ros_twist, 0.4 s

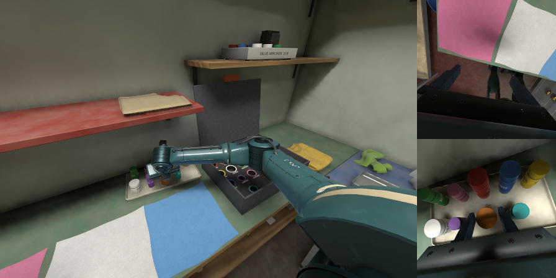R 613 -152 44, 56 -9 -82, -14 -99 1, 51. L 330 269 210, 0 0 -100, 0 -100 0, 110. Base. Head -33 30. Camera 105 -49 497, 73 -47 -50, -55 -84 0

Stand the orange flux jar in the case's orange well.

right_twist: {linear: {x: 0.000, y: -0.001, z: -0.001}, angular: {x: 0.00, y: 0.00, z: 0.00}}
right_gripper: {position: 0.047}
left_twist: {linear: {x: 0.000, y: 0.000, z: 0.000}, angular: {x: 0.00, y: 0.00, z: 0.00}}
left_gripper: {position: 0.110}
cmd_vel: {linear: {x: 0.000, y: 0.000}, angular: {z: 0.000}}
head: {pan: 0.00, tilt: 0.00}
